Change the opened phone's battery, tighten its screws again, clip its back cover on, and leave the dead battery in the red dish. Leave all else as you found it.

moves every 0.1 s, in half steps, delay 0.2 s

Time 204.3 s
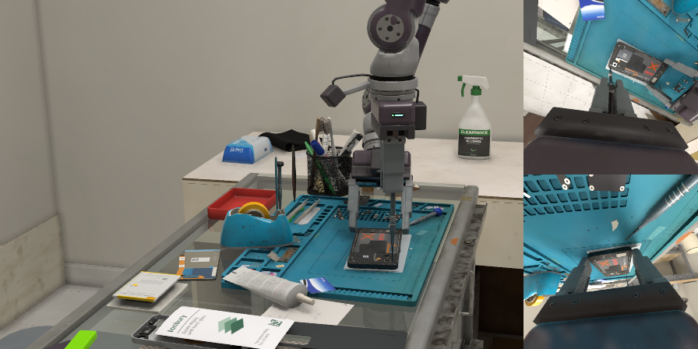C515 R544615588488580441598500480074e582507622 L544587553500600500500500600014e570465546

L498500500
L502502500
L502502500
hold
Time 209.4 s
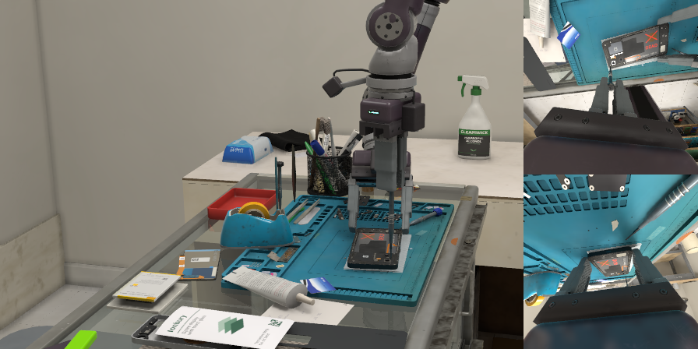C515 R544615588488580441598500480074e582507622 L544586553500600500561500579014e570465546

L504498500500610500500
L504498500500610500500
L504498500500608500500
L504498500500610500500
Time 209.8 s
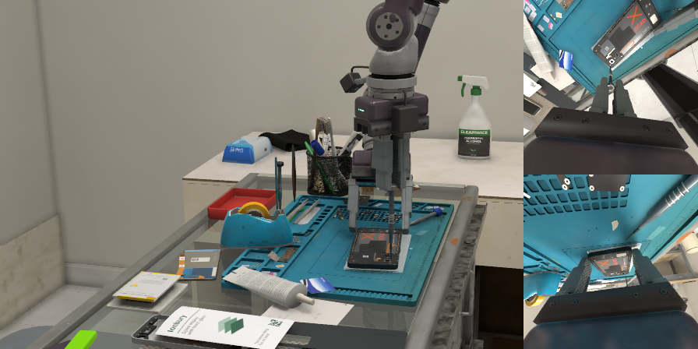C515 R544615588488580441598500480074e582507622 L544586553500600500598500521014e570465546

L504498500500612500500
L504498500500612500500
L502498498500610500500
L502498498500610500500
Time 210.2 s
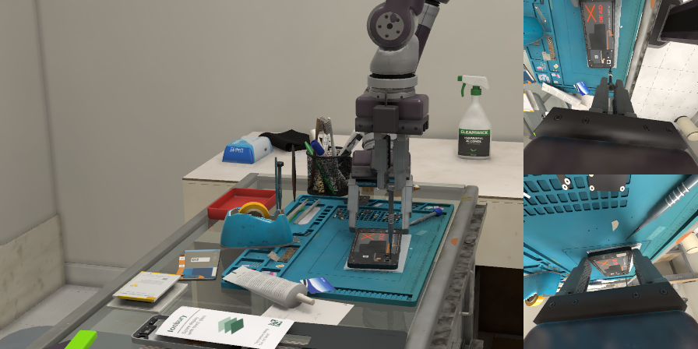C515 R544615588488580441598500480074e582507622 L544586553500600500583500444014e570465546

L502498498500610500500
L504498500500610500500
L502498500500610500500
L502498500500610500500
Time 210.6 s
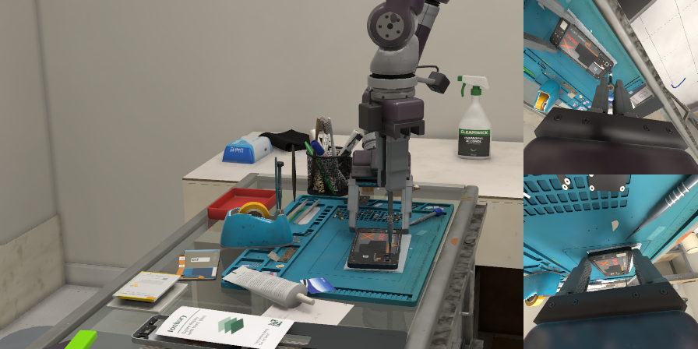C515 R544615588488580441598500480074e582507622 L544586553500600500518500402014e570465546

L502500498500612500500
L502500498500612502500
L502498498500612502500
L502498500500612502500
